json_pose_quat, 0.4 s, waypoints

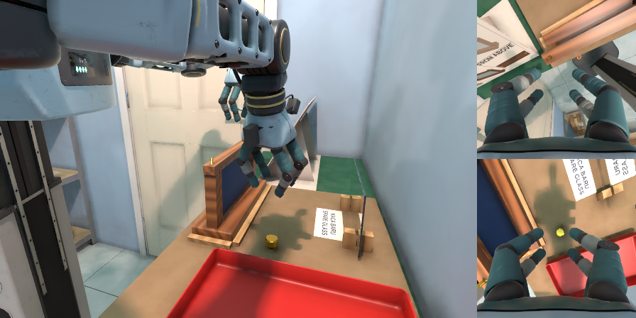R 468 -124 158, 14 22 -97, 72 -69 -5, 36, tips 19 -26 131, 19 26 131, -19 26 131, -19 -26 131. L 428 173 238, 0 1 -100, -75 -66 -1, 45, tips 19 31 131, 19 -30 131, -19 -30 131, -19 29 131. Base. Camera 387 -546 328, 4 95 -29, 100 -5 -1
{"right": {"position": [0.468, -0.124, 0.158], "rotation": [0.073, -0.913, -0.387, -0.107], "gripper": 0.036, "thumb": [0.019, -0.026, 0.131], "index": [0.019, 0.026, 0.131], "middle": [-0.019, 0.026, 0.131], "ring": [-0.019, -0.026, 0.131]}, "left": {"position": [0.428, 0.173, 0.238], "rotation": [0.005, -0.911, 0.411, 0.001], "gripper": 0.045, "thumb": [0.019, 0.031, 0.131], "index": [0.019, -0.030, 0.131], "middle": [-0.019, -0.030, 0.131], "ring": [-0.019, 0.029, 0.131]}, "base": [0.000, 0.000, 0.000]}

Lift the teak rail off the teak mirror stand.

{"right": {"position": [0.478, -0.116, 0.211], "rotation": [0.128, -0.837, -0.499, -0.185], "gripper": 0.037, "thumb": [0.019, -0.027, 0.131], "index": [0.019, 0.027, 0.131], "ring": [-0.019, -0.025, 0.131]}, "left": {"position": [0.413, 0.065, 0.230], "rotation": [0.002, -0.651, 0.759, 0.002], "index": [0.019, -0.031, 0.131], "ring": [-0.019, 0.030, 0.131]}}
